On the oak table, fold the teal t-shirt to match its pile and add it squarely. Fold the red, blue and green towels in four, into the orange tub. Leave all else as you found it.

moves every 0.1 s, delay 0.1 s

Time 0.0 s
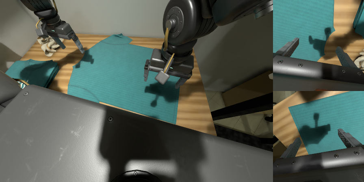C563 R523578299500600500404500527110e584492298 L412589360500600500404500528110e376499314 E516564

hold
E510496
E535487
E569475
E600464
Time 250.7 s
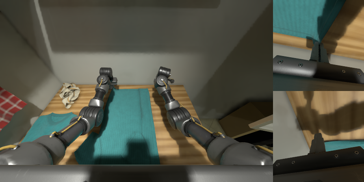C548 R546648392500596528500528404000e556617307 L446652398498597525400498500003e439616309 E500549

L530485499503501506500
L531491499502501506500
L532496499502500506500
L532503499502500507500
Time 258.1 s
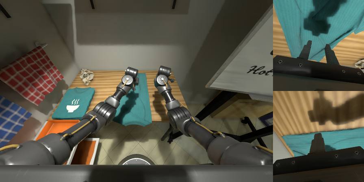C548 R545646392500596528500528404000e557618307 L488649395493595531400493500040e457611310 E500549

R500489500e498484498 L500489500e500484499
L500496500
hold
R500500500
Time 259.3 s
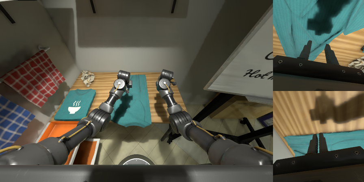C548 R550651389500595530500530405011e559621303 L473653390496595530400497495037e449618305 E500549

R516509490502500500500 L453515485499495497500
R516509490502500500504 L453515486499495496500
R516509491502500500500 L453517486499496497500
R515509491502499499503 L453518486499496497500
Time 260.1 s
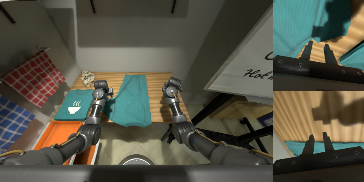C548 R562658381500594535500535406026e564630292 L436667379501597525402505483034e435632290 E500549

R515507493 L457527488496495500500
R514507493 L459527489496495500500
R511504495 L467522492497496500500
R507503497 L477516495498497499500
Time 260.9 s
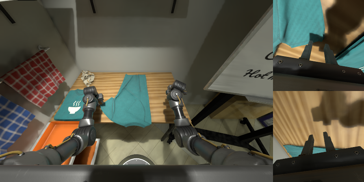C548 R570662378500594534501534406029e565633287 L414681374500598518403505475034e428633288 E500549

L500503500499498500500
L500507499499497500500
L501512498499496500500
L501514498499495499500
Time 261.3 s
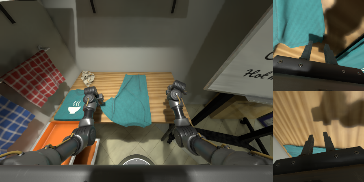C548 R570662378500594534501534406029e565633287 L414683374500599517404505472034e428633288 E500549

L501516498498494499500
L501515498498495499500
L501513498499496499500
L501509498500497499500
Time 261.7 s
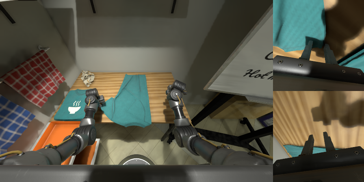C548 R570662378500594534501534406029e565633287 L415689373500599514406505465034e429633288 E500549

L501505499500498500500
hold
hold
R500500500
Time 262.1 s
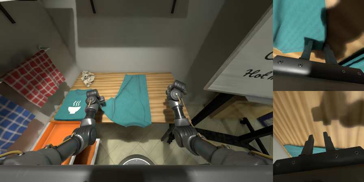C548 R570661378500594535501535406029e565633288 L415691373500599514407505463034e429633289 E500549

hold
L500500500500500500492
L502500500
L503500501500500500490
L503500501500500500495
L503500501500500500491
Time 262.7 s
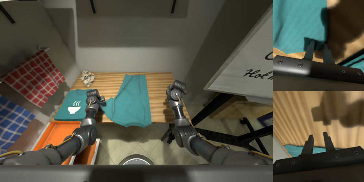C548 R570661378500594534501534406029e565633287 L416691373500599514407505463022e429633288 E500549

L503500501
L503500502500500500497
L503500502
L503500502500500500494
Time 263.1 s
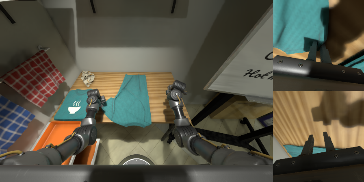C548 R570661378500594534501534406029e565633287 L417691373500599514407505463012e430632289 E500549

L504500501500500500494
L504500501
hold
hold
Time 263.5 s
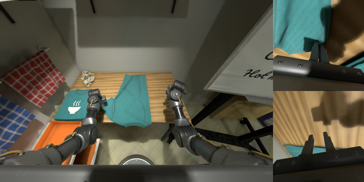C548 R570661378500594534501534406029e565633287 L418691374500599514407505463004e430632289 E500549

hold
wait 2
L501492499501501500500
L503482499502502500500
L507471498503504501500
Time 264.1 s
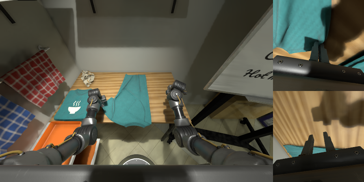C548 R570662378500594534501534406029e566633287 L419689374500599515407506463004e430632289 E500549

L510465497504505501500
L513462497505505501500
L516463497505505502500
L519465498505505503500
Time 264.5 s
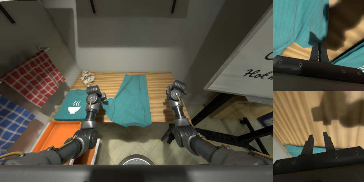C548 R570661378500594534501534406029e565633288 L423675373500598521405506470004e431635285 E500549

L522467498505505503500
L526469497505505502500
L529472496505505503500
L532476496504506504500
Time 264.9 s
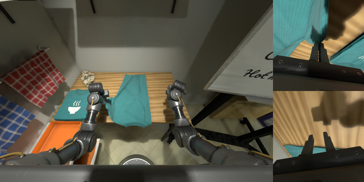C548 R570661378500594534501534406029e566633287 L432662371497596529403504477004e430636283 E500549

L534480496503506505500
L536483495503506505500
L537486494503506505500
L538488494502506505500
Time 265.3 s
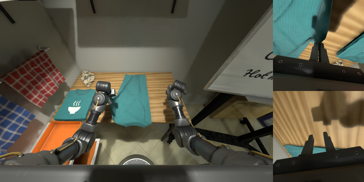C548 R570661378500594534501534406029e566633287 L446654369493594534401498485004e428635284 E500549

L538490494502506505500
L539494494502506506500
L540499494501506506500
L539505494500506505500
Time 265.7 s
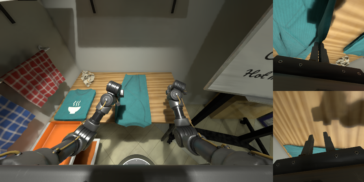C548 R570661378500594534501534406029e566633287 L462651367488592538401490493004e428633288 E500549

L538510494499506505500
L538514494499506505500
L536516494499506505500
L535518494499506505500
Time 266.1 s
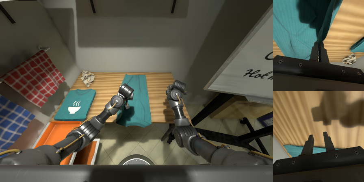C548 R570661378500594534501534406029e565633287 L477655365484591538402482501004e433631292 E500549

L533520494498506505500
L532522495498505505500
L532524496499505504500
L531527496499504504500
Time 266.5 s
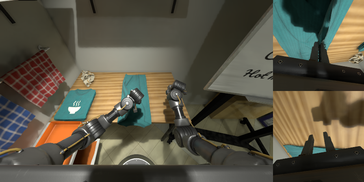C548 R570661378500594534501534406029e566633287 L490664362480591537404475508004e440628294 E500549

L528529497499504503500
L526530497499504503500
L523531498500503503500
L517526498500502502500
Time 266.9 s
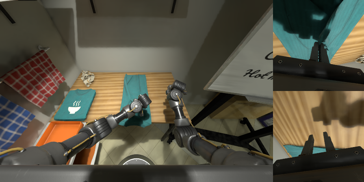C548 R570661378500594534501534406029e565633287 L501675361477590537406470514004e450626295 E500549

L512519499500502501500
L506509499
L502503500500501500500
hold
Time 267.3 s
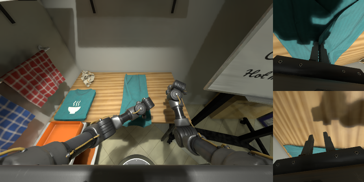C548 R570662378500594534501534406029e565633287 L506682361476589538406468515004e456625295 E500549

hold
hold
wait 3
L504504499
L507509498500500499503
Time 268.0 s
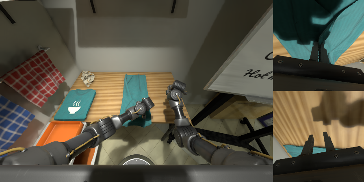C548 R570661378500594534501534406029e565633287 L506682361476589538407468516004e456625295 E500549

L511513498500500498500
L512514498500500497514
L512509498500500496500
L509504499500500495513
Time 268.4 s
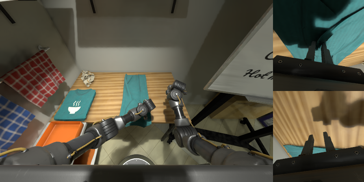C548 R570662378500594534501534406029e565633287 L510687360478590538406471516018e460624294 E500549

L509501499500500495500
L511500498500501495509
L509495498500501495500
L504488500500502494500
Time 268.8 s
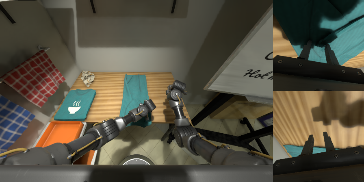C548 R570661378500594534501534406029e566633287 L514688360485591538404477516040e461625293 E500549

L494475504500504494500
L484465507499505495500
L474463510499507497500
L467469512499509499500
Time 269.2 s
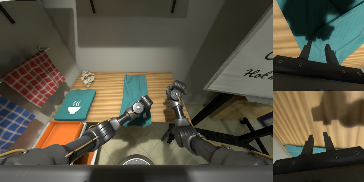C548 R570662378500594534501534406029e565633287 L511677361494593537404485522040e455628291 E500549

L460478514498511501500
L453485515498513503500
L449490516498514504500
L448492515498514505497
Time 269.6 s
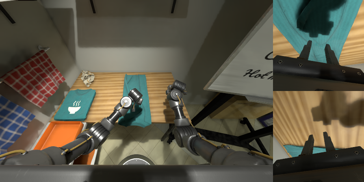C548 R569662378500594534501534406029e565633287 L494668367498593536409484538040e447631289 E500549

L448494515498513504500
L448495514498511504500
L448497514498510504500
L448497514499510504500
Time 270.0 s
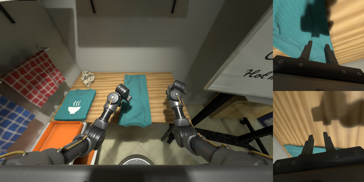C548 R570661378500594534501534406029e565633287 L473666373500594533418481553037e442633287 E500549

L447498514499510503500
L449499513498509503500
L459499511499507503500
L471499507499505502500
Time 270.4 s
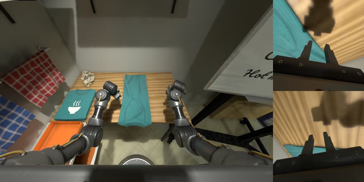C548 R570661378500594535501535406029e566633287 L453665379500595531427479565037e438632289 E500549

L485500503
hold
L500499500
hold
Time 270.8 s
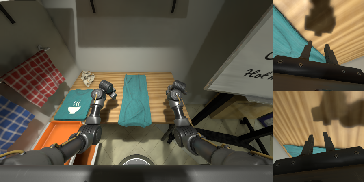C548 R570661378500594534501534406029e565633287 L447666380500595531429478567037e436632290 E500549

hold
R490500494499500500500 L504500494500503501497
R478501488498500500496 L510501488499506501493
R466502482497500500500 L516502480498509502500
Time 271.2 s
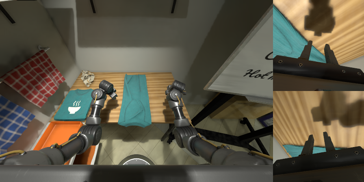C548 R567662377500594534501534406029e566633287 L448665379500595531431478569035e436632290 E500549

R458503478496500500492 L520502476497511502495
R455505475496500500500e503502495 L521504474496513503500
R454508475495500500495 L522506473496514503494
R454511475495500501500 L521508473496516504500
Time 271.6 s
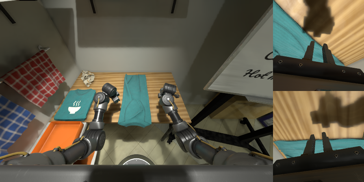C548 R551663368501596529500529404016e567635284 L456667370501596527444479580019e442635285 E500549

R455513475494500501495 L520511473495517504495
R458515476494500500500 L519513475495517504500e516504488
R463518478494500500497 L517514477495517503495e514503489
R469521480494500500500 L514517479495517503500e508504489
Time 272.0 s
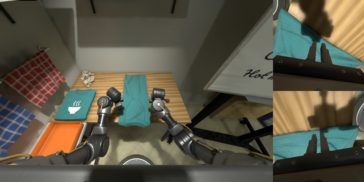C548 R533669359501598522500522402006e564635283 L464671359502598521465481592008e447637279 E500549

R474523482494500501494 L512519481495518504492e502504490
R481524485494500501500 L508521484495518504500e498503493
R486525487495500500500 L505522487495517503500
R492524490496500500500 L503522491496513502500
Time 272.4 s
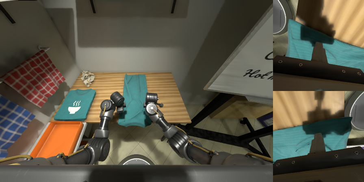C548 R524678352500599514500514401000e557637280 L468679352501599513490487599000e449638275 E500549

R497522493 L501521494498508502500
R500521496 L500519496
R500518498 L500517498500501500500
R500514499 L500514499
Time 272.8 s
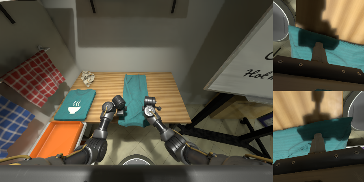C548 R522687349500599511500511401000e552638276 L468687349499599511500489599000e445639274 E500549

R500509500500500500500 L500510499
R500505500 L500505500
hold
hold
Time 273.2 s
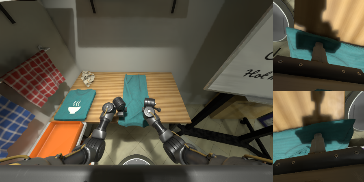C548 R522690349500599511500511401000e550638275 L468691349500599511500489599000e442639275 E500549

hold
R500501497 L500501497
R500501493 L500501494
R501501490 L500501490
R501501488 L500501488
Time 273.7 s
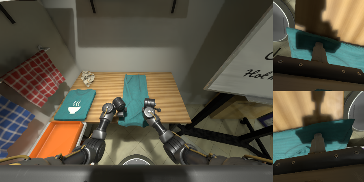C548 R522690348500599511500511401000e551639273 L468690348500599511500489599000e442640273 E500549

R500501488 L500501488
R500501491 L500501491
R500501495 L500502494
hold
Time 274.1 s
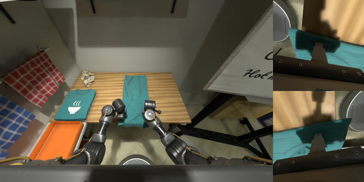C548 R522690344500599511500511401000e553640271 L468690344500599511500489599000e443641270 E500549

L500501499
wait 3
R501501499
R500496500499500500510 L500496501500500500510
R500488502499500500507 L500488503500500500507
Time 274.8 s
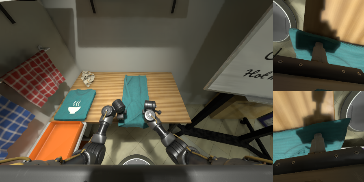C548 R522690344500599511500511401000e553640271 L468690344500599511500489599000e443641269 E500549

R500485504500500500500 L500485504
Le504500499
hold
L500500499e494502495
